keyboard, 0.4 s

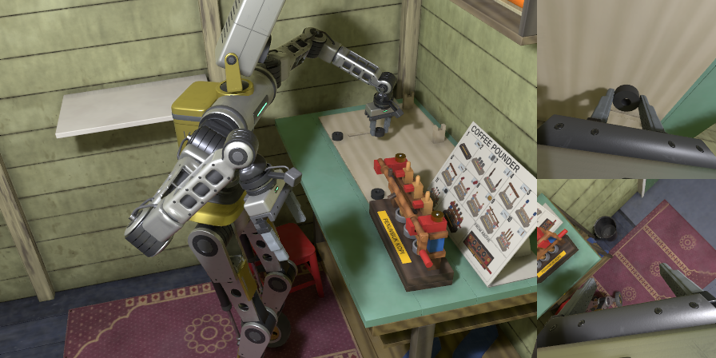R -9 740 879, 40 91 -14, -32 0 -95, 110. L 330 1077 1841, -4 99 16, -96 0 -29, 42. Base. Camera 1162, -4 57 82, 100 7 0

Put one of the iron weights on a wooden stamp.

L> d39 r43 s87 e2 x10
